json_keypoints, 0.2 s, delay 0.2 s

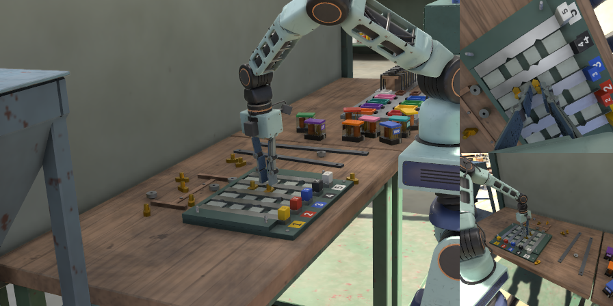R 483 60 945, -3 -8 -100, -96 27 0, 22. Base. Camera -335 1634 1539, 49 -83 -28, -87 -49 -6
{"arm": {"points": [485.8, 69.6, 1064.1, 502.9, 54.0, 944.5, 462.7, 65.1, 944.6]}, "base": [0.0, 0.0, 0.000]}

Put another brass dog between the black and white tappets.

{"arm": {"points": [543.2, 5.3, 1082.1, 565.3, -8.9, 962.3, 517.1, 3.5, 962.3]}, "base": [-0.1, 0.0, 0.000]}
